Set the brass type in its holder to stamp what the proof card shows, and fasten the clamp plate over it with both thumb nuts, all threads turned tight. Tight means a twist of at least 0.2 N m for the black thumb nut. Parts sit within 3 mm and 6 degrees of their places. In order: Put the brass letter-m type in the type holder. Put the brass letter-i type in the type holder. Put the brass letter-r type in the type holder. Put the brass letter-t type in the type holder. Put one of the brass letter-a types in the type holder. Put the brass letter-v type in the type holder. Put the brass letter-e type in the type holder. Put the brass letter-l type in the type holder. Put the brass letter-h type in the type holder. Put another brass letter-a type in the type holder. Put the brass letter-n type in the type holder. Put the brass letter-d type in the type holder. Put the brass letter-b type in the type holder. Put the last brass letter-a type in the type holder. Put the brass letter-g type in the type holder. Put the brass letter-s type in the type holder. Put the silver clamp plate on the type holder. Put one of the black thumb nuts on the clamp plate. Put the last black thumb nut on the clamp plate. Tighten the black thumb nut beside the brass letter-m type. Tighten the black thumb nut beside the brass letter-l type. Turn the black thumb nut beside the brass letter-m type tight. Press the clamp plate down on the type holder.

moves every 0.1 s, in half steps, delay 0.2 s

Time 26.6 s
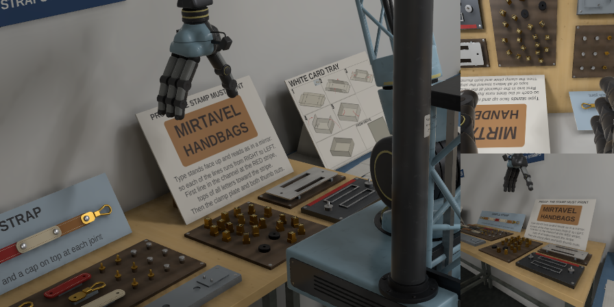C521 R475625669499600500426500432152t500408676i530590678m500590678r470590678e556514597

hold
B495500500
B482500500
B468500500
B463500500
B470500500
B484500499
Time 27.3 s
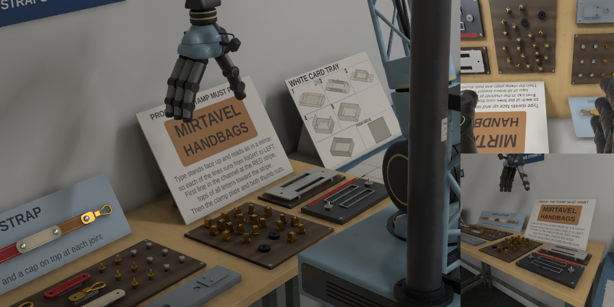C521 R483625660499600500426500432152t500408676i530590678m500590678r470590678e564514589

hold
hold
hold
hold
Ri500502499r500502499
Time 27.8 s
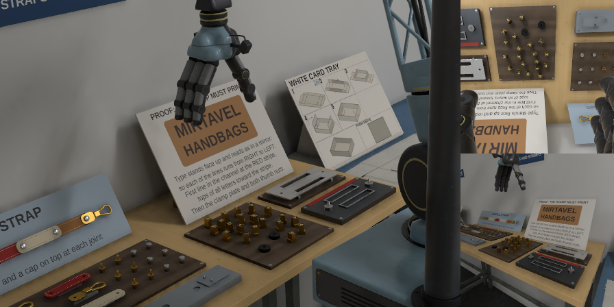C521 R486625658499600500426500432152t500408676i530590678m500590678r470590678e566514586

Ri500510495r500510495
Ri500520490r500520490
Ri500523487r500523487
Ri500524484r500524484
hold
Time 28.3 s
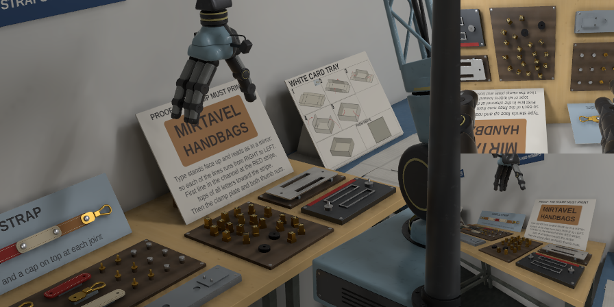C521 R486625658499600500426500432152t500408676i530609669m500590678r470609669e566514586

Ri500509493r500509493
hold
hold
R502508501500512500500t500503500m500497500
R503520503499526498500t500507500m500494500
R505538504495550496500t500509500m500491500
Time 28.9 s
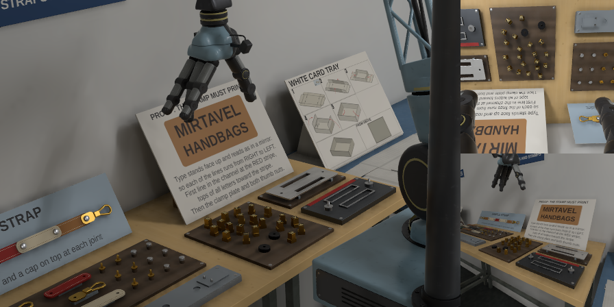C521 R486625658499600500426500433152t500408676i530623658m500590678r470623658e566514586

R507554506493572496500t500510500m500490500
R510570509492586498500t500510499m500490499
R512580510492592500500t500508499m500490499
R516588509489598501500t500507500m500496500
R518596510489604501500t500506500m500496500
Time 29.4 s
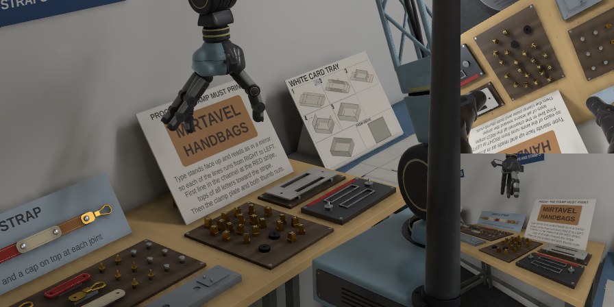C521 R487639660500600494401500487129t500422676i530623659m500574678r470623659e561517593

R516598509491608503500t500498501m500493501
R516596509491608508500t500495500m500499500
R517584507493600508500t500499500m500499500
R515570505495590509500t500506499
R510550503498568508500
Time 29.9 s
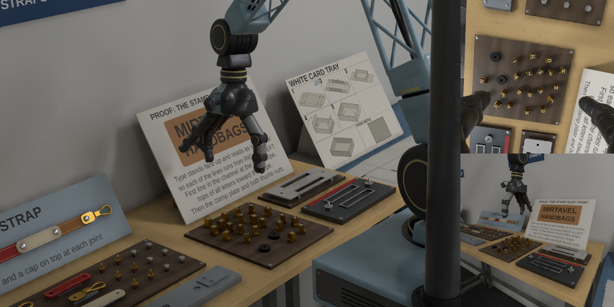C521 R491665662488599489434501575122t500423677i530623659m500568678r470623659e555522602

R506530502501544504500t500511501i500499500m500484501r500499500
R504514501501522502500t500499500i500500499m500501500r500500499
Rt500499500i500504496m500504500r500504496
Rt500498499i500503497r500503497
Ri500503497r500503497
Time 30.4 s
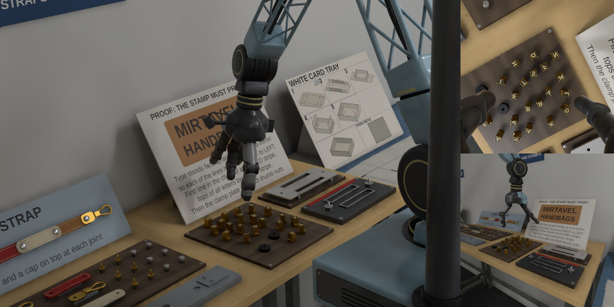C521 R493675663480598494474500597109t500431677i530619662m500563679r470619662e554523603

Rt500502499i500505496m500501499r500505496
R506502500500496500500t500505500m500497500
R516502501501494498500t500508500m500493500
R535504500501488496500t500510500m500491500
R552508501504480495500t500509500m500489500
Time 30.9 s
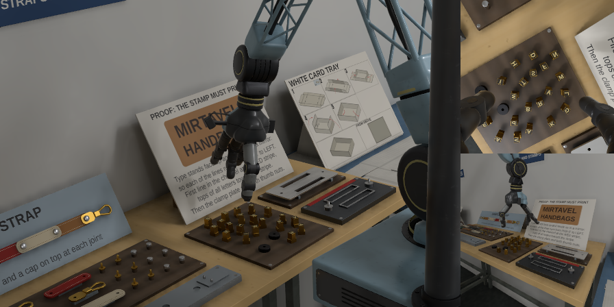C521 R494675663480598494472500596111t500432676i530622660m500566678r470622660e555523603

R573512501504472493500t500507500m500489500
R589514502505468489500t500505500m500489500
R587512501503470489500t500506500m500489500
R575510502503474490500t500507500m500489500
R554508502504480495500t500508500m500488500
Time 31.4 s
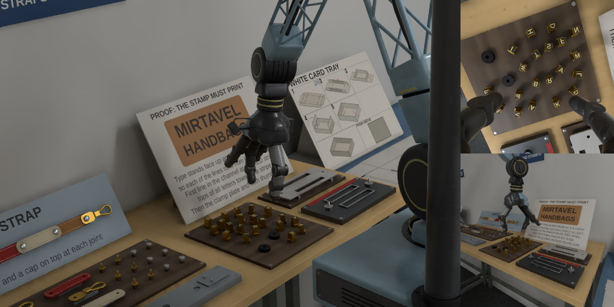C521 R512678664488599494452499588084t500443676i530623659m500550678r470623659e561521603

R535506500503486497500t500509500m500488500
R517502499t500510500m500488500
R506500502501498498500t500511500m500489500
R500500500t500512500m500489500
Rt500512500m500494500
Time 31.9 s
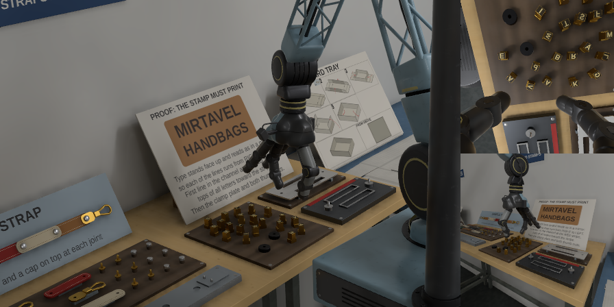C521 R523679664492600495440499580054t500455676i530623659m500532678r470623659e563521603

Rt500512500m500494500
Rt500512500m500496500
R495502503501504498500t500502499m500495498
R488504505501514498500t500510497i500499501m500482494r500499501
R471510506502530499500t500502500i500502498m500499500r500502498
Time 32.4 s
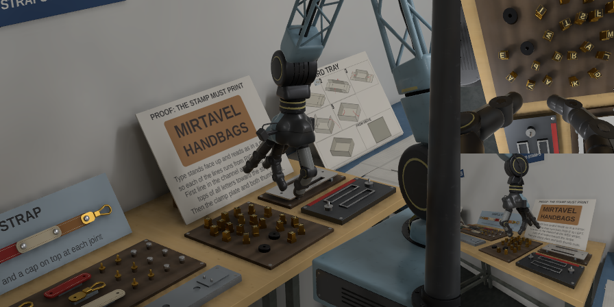C521 R523679664492600495440499580027t500472676i530623659m500522678r470623659e562521603

R453516511502550499500t500503501i500502498m500504502r500502498
R437520514503564497500t500499501m500506502
R428524516506568495500t500502501i500503497m500504501r500503497
R426524517506568495500
R424524517504568495500t500502500
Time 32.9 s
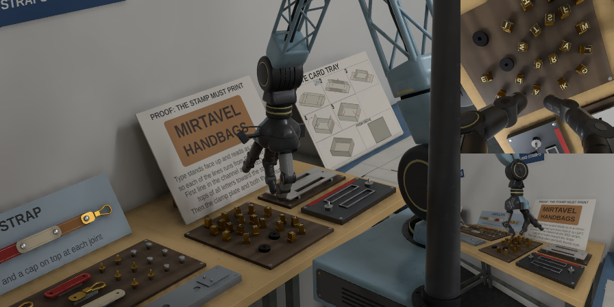C521 R513682666493600499471499596021t500475676i530622659m500519678r470622659e554523604

R425526519504570495500
R426526517504570495500
R428524516504568495500
R435520516503564497500
R450516512503548497500
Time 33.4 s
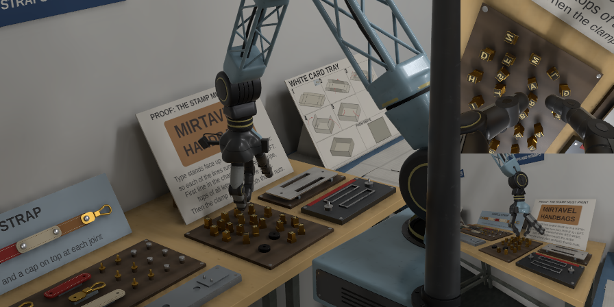C521 R491690671500600504541496591021t500477676i530622659m500521678r470622659e525535601

R470510508501530498500
R486504504500516500500
hold
hold
Rt500501500i500502498m500499500r500502498
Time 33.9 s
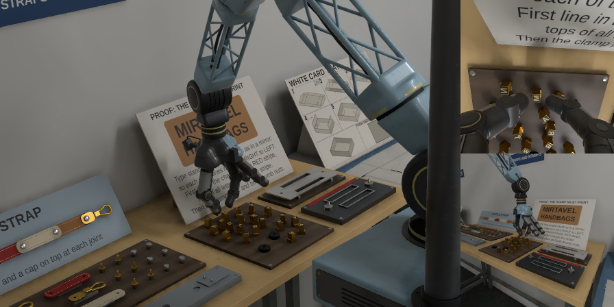C521 R482693674504600504568495573021t500477676i530622659m500521678r470622659e516541600

Rt500502499m500497499
Rt500506498i500500499m500491497r500500499
Rt500501500i500503497m500499500r500503497
Rt500504499i500503498m500495499r500503498
R501504498500498500500t500498501i500505495m500503502r500505495
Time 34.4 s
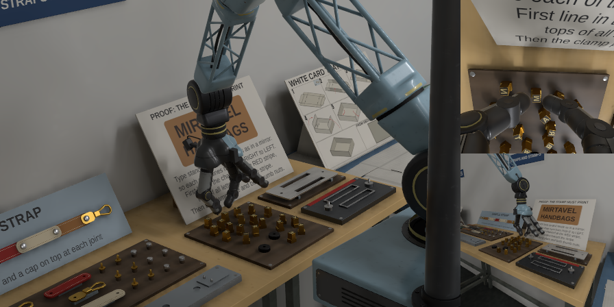C521 R482693674503600504568495573012t500480675i530619662m500515676r470619662e516540600

R501510498t500499501i500504496r500504496
R501518498502498501500
R502522501
R502520501m500501500
R500514500
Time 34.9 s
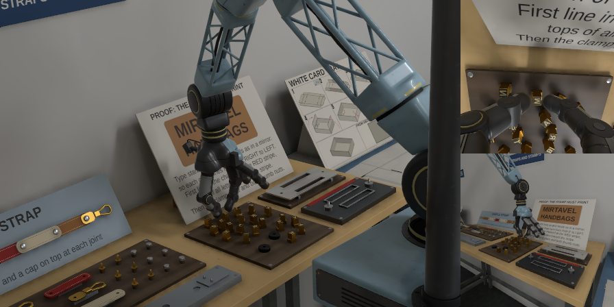C521 R482696673503600505567494574016t500479676i530624657m500518678r470624657e515542601

hold
R500502500
hold
hold
hold
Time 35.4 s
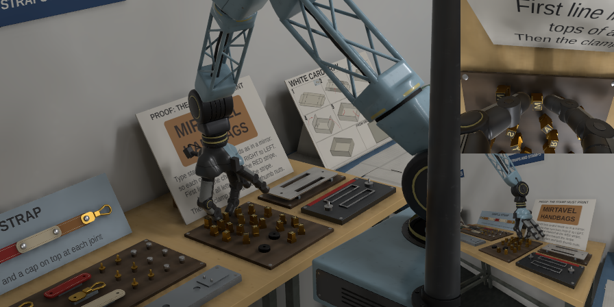C521 R482698673503600505567494574016t500479676i530624657m500518678r470624657e515543601

Rt500503500m500496500
Rt500505500m500495500
Rt500505500m500495500
Rt500505500m500495500
Rt500502499m500496498
Rt500506497i500495504m500489495r500495504
Rt500510495i500493506m500483492r500493506
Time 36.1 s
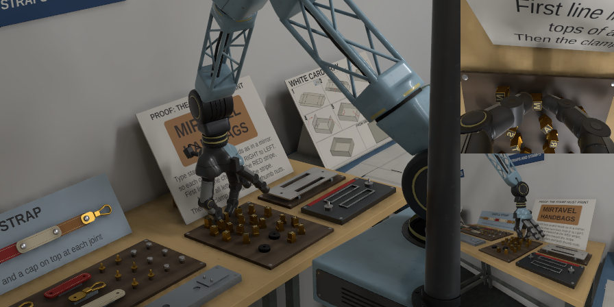C521 R482698673503600505567494574009t500483676i530624657m500515679r470624657e515543601

Rt500511495i500492506m500483492r500492506
R500494500i500492506m500483493r500492506
R500484500i500492506r500492506
R500468500i500492505r500492505
R502456501i500492505r500492505
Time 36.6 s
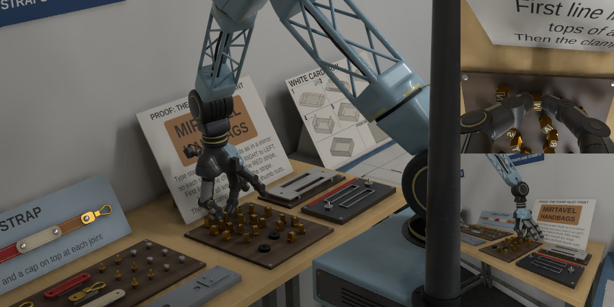C521 R482697673503600505567494574006t500484675i530614665m500513678r470614665e515542601

R511456503498506499500i500492505r500492505
R526472510498516499500i500492505r500492505
R550488521500530500500i500492504r500492504
R576498533500546500500i500492504r500492504
R600500543500558500500
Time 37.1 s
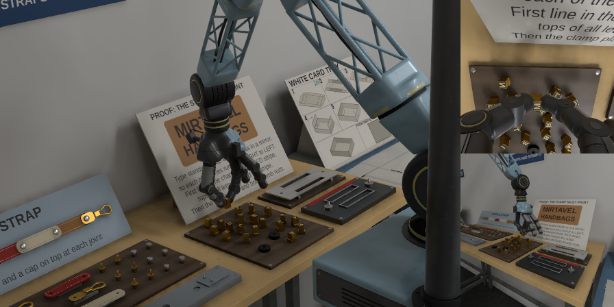C521 R486689675503600504573495569006t500484675i530602673m500513678r470602673e519538598

R620502551500564500500
R630502554500568500500
R636502556501568498500
R638504556501568498500
R636502556501568498500
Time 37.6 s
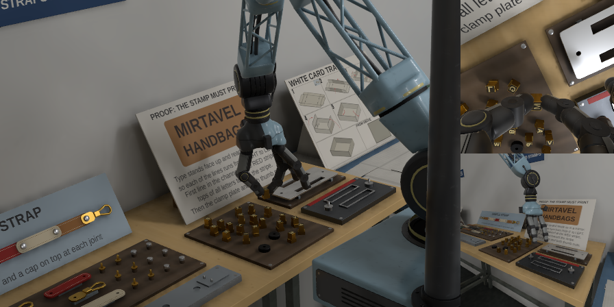C521 R516689688504600501598495519006t500484675i530596676m500513678r470596676e525538607

R636502556501568498500
R632502554500568500500
R619502548500564500500
R598502542501556498500
R570502530501544498500
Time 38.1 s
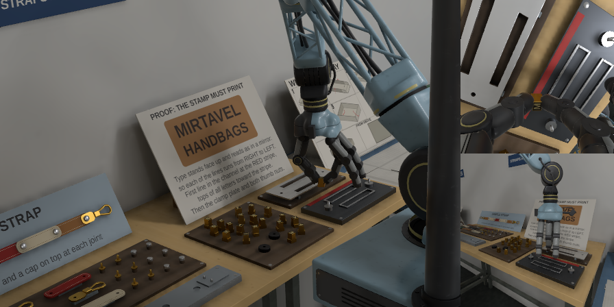C521 R551690702504600498590495457006t500484675i530595676m500513678r470595676e531544621

R546500520501528498500
R526500510501514498500
R510500503501506498500
hold
R500498500
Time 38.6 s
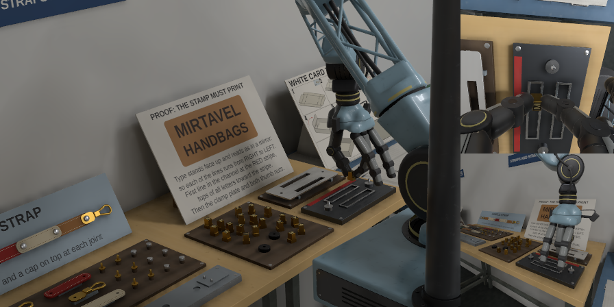C521 R566690708504600496573494432006t500484675i530595676m500513678r470595676e532548627

hold
hold
R500506500500502500500
R499512502
R499522502500502500500
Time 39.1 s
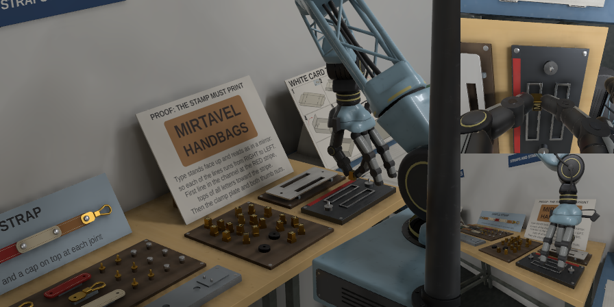C521 R566690708505600496573494432006t500484675i530595676m500513678r470595676e532548627

R499530502
R500526500
R500518500
R502508501501500502500
R503504503
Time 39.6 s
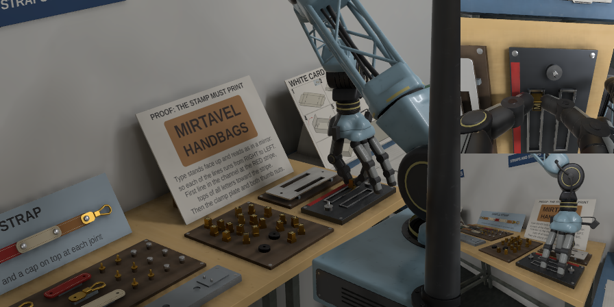C521 R566697709505600496572494431006t500484675i530595676m500513678r470595676e531551630

hold
hold
hold
Rt500505498m500491496
Rt500501500m500499500
Rt500499500m500501500
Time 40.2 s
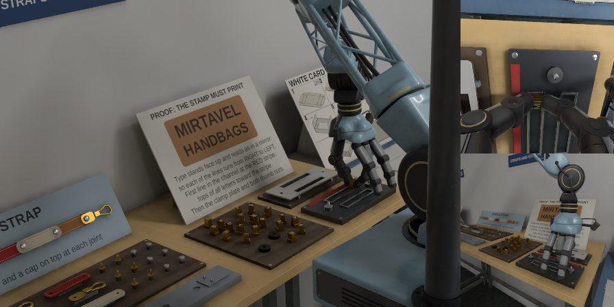C521 R566697709504600497572495431007t500484675i530595676m500513678r470595676e532551631

hold
R500502500t500499500m500501500
Rt500499500
Rt500495500i500502499m500505500r500502499
Rt500494500i500515492m500506500r500515492
Rt500496500i500517491r500517491
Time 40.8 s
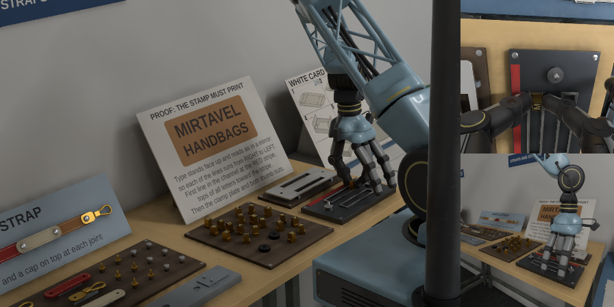C521 R566697709504600497572495431011t500482676i530595676m500516678r470595676e532551631

Rt500499500i500516490m500502500r500516490
R500494500i500515489r500515489
R500486500i500512491r500512491
R498474499i500508493r500508493
R497464497i500503497r500503497
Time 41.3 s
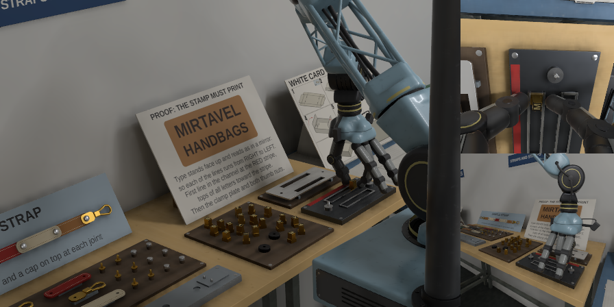C521 R566696709504600497572495431021t500477676i530619662m500521678r470619662e532551630

R487466488500496500500i500503498r500503498
R473480473500490500500i500503497r500503497
R454492457500484500500i500503497r500503497
R434498441500478500500
R418498425500474500500i500501499
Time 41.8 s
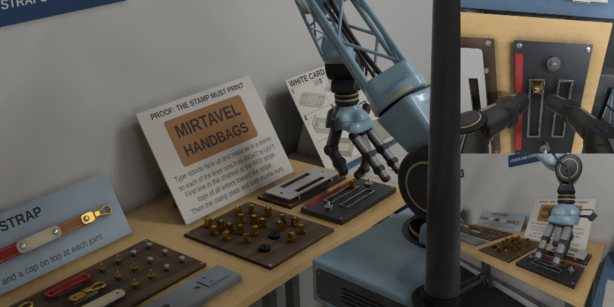C521 R562690705504600497575495435021t500477676i530623658m500521678r470623658e531545623

R404500410498470499500
R397500404498470499500
R395500404500470500500
R397498404500470500500
R397498404498470499500
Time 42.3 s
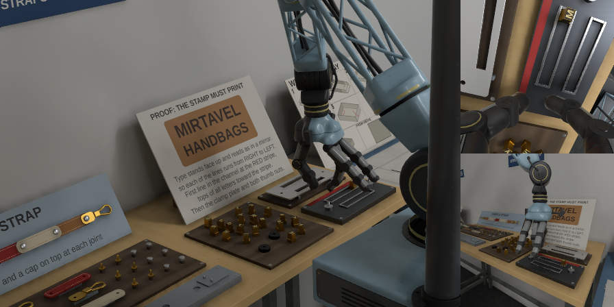C521 R538690683504600498590495456021t500477676i530624657m500521678r470624657e526536603

R395500404498470499500
R395502404499470502500
R402500410499470502500
R413500420498472499500
R430504435498476499500
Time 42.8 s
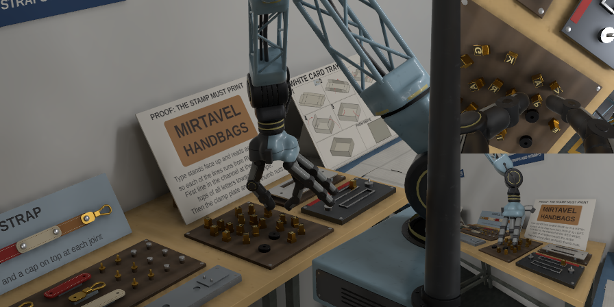C521 R510689658504600500598496482021t500477676i530624657m500521678r470624657e521531584

R448510451499482502500
R467516469499488502500
R483518487499494502500
R493514496
hold
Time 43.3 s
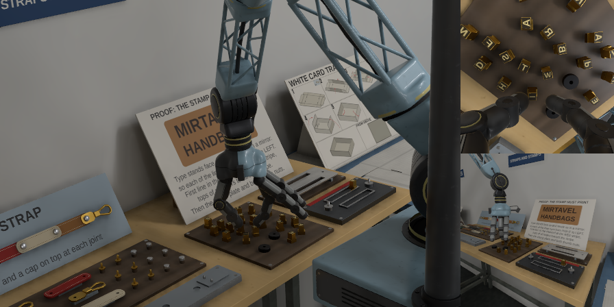C521 R496691644505600501600495499021t500477676i530624657m500521678r470624657e518531577

hold
hold
hold
R500504500500498500500
R501510498
R501518498
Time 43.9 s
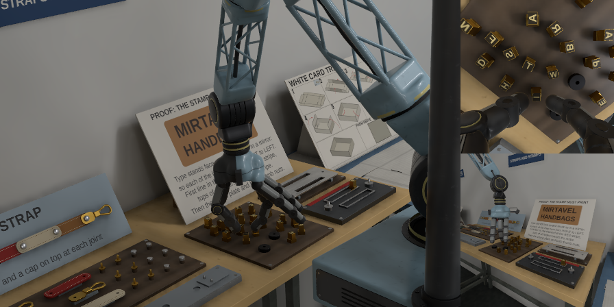C521 R495693644504600501600496500021t500477676i530624657m500521678r470624657e518532578

R501522498498500499500
R500520500
R499514502
R500506500
hold
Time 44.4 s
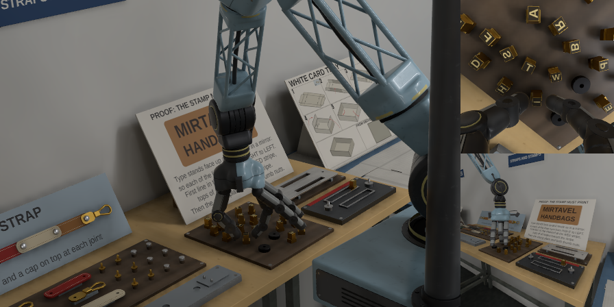C521 R495698643505600500600495501021t500477676i530624657m500521678r470624657e515534581

hold
Rt500503500m500496500
Rt500505500m500495500
Rm500495500
Rt500505500m500495500
Rt500505500m500495500
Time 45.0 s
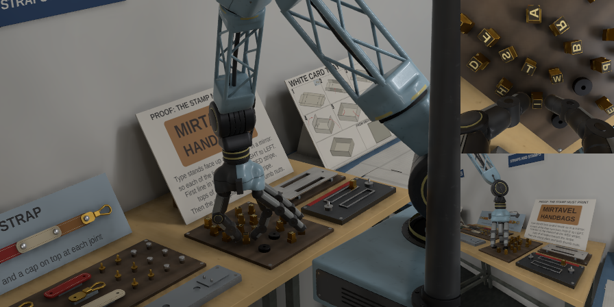C521 R495698643505600500600495501016t500479676i530624657m500518678r470624657e515535581

Rt500502500m500494500
Rt500503498i500499501m500494497r500499501
Rt500507497i500494505m500487494r500493506
Rt500511495i500493506m500483491
Ri500492506r500492506
R500494500t500512496i500492506m500484493r500492506
